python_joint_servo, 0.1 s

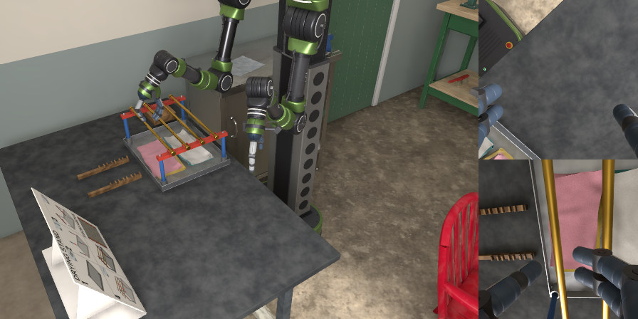R joints -15 12 117 -12 -83 -167, 570 -116 1014, 13 0 -99, -99 2 -13, 31, tips 0 -25 145, 12 23 147, -12 23 147. L joints 21 2 140 -16 -104 -165, 403 374 1048, 0 0 -100, 71 71 0, 113, tips 0 66 146, 12 -64 146, -12 -64 147. Torso joints 658. Base. Camera 1105 1302 1918, -45 -66 -61, -82 57 0
right.servo_j([-0.265, 0.207, 2.048, -0.207, -1.451, -2.918])
right.gripper.move(0.031)
right.move_thumb(0.000, -0.025, 0.145)
right.move_index(0.012, 0.023, 0.147)
right.move_middle(-0.012, 0.023, 0.147)
left.servo_j([0.361, 0.028, 2.447, -0.276, -1.810, -2.880])
left.gripper.move(0.113)
left.move_thumb(0.000, 0.066, 0.146)
left.move_index(0.012, -0.064, 0.146)
left.move_middle(-0.012, -0.064, 0.147)
torso.move(0.658)
base.move(0.000, 0.000, 0.000)

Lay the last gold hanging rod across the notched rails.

right.servo_j([-0.232, 0.208, 2.107, -0.195, -1.514, -2.931])
right.gripper.move(0.039)
right.move_thumb(0.000, -0.029, 0.145)
right.move_index(0.012, 0.027, 0.147)
right.move_middle(-0.012, 0.027, 0.147)
left.move_thumb(0.000, 0.065, 0.146)
